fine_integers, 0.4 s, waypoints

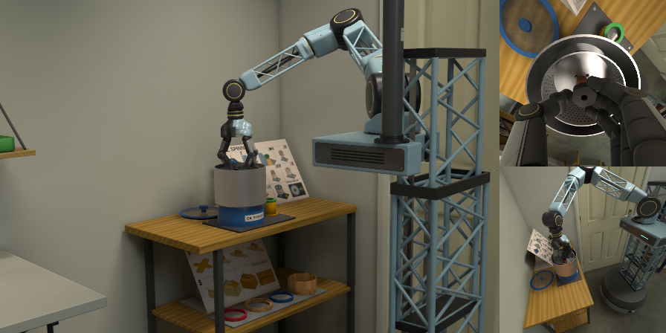R 703 -18 214, -5 -2 -100, -83 -55 5, 38, tips 0 -29 176, 30 15 175, 0 32 179, -30 15 176. Camera -914 1641 569, 68 -72 -15, -73 -68 -2
70282,-1834,21363,27321,-14687,-473,3810,0,-2918,17629,3034,1453,17476,0,3222,17853,-3034,1539,17577

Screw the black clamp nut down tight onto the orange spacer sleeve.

70465,-1861,21333,27160,-14756,-391,2349,0,-1458,17242,3034,1284,17382,0,1263,17279,-3034,1527,17582
